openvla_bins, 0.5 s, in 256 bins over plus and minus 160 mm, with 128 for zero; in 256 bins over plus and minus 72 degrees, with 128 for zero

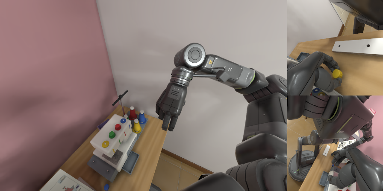R 98 95 347, 0 77 64, -51 55 -66, 34, tips 15 22 125, 23 71 126, 7 71 125, -10 40 66, -21 39 59. L -231 617 439, 0 77 64, -94 21 -25, 20, tips 15 -27 124, 24 -63 125, 6 -62 125, -10 -40 62, -21 -39 56. Base. Camera 779, 0 -77 -64

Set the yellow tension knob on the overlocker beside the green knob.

128 128 128 128 128 128 89 128 128 128 128 128 128 128 128 128 128 128 128 128 128 128 107 64 110 128 119 121 15 128 128 128 128 128 127 128 128 128 128 127 125 127 127 125 128 128 128
